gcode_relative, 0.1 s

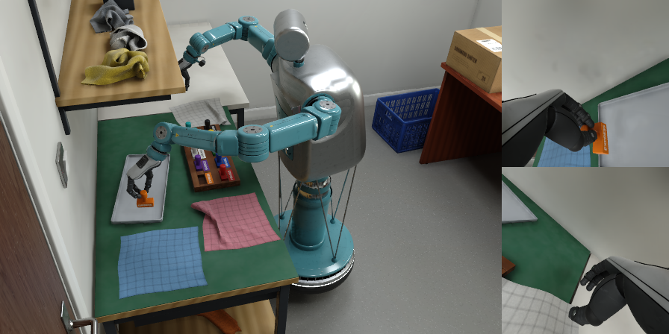R 511 -388 937, 0 0 -100, 100 -9 0, 44, tips 15 17 125, 22 76 125, 4 77 125. L 712 240 912, 0 1 -100, -94 -35 -1, 9, tips 16 -34 123, 21 -53 124, 4 -63 125. Base. Camera 660 1445 1901, -20 -77 -61, -97 25 1

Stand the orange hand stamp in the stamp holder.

T2 G91 G1 X-9.7 Y-5.7 Z1.6 A-0.4 B0.2 C-3.7 S0.3
